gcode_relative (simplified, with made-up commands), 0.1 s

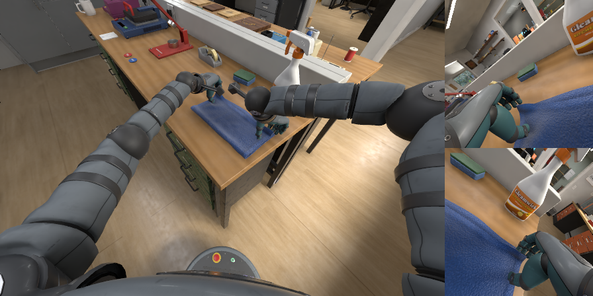R 530 -99 27, 0 0 -100, 73 -69 -1, 44, tips 15 17 125, 21 76 125, 4 76 125, -12 76 122, -27 79 109. L 718 105 30, 32 -10 -94, -90 29 -34, 44, tips 15 -17 124, 21 -76 125, 4 -76 125, -13 -77 121, -28 -78 109. Camera 130 8 462, 58 7 -81, 11 -99 0

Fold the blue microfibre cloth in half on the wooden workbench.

T1 G91 G1 X0.0 Y0.0 Z0.0 A0.0 B0.0 C0.0 S44.0
T2 G91 G1 X0.0 Y0.0 Z0.0 A0.0 B0.0 C0.0 S45.4
